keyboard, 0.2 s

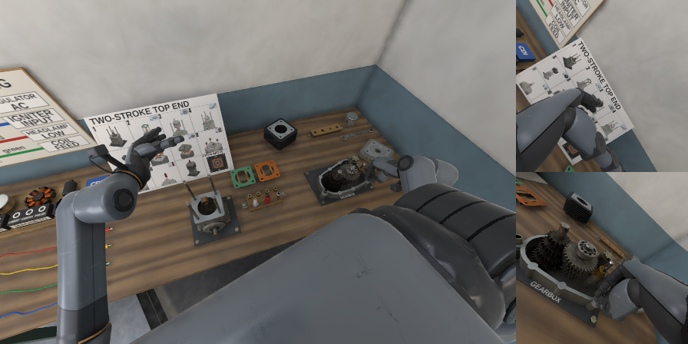R 425 621 384, 1 100 3, -28 -3 96, 0, tips 17 44 120, 24 58 126, 6 45 119, -14 43 56. L -239 382 368, 63 10 77, 73 -40 -55, 96, tips 17 13 122, 29 -106 123, 6 -107 125, -18 -107 121. Base. Camera 678, 0 83 55, 100 0 0

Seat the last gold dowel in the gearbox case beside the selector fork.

R> d1 f5 s2 index -1 -1 -1 middle 0 0 1 L> a3 s4
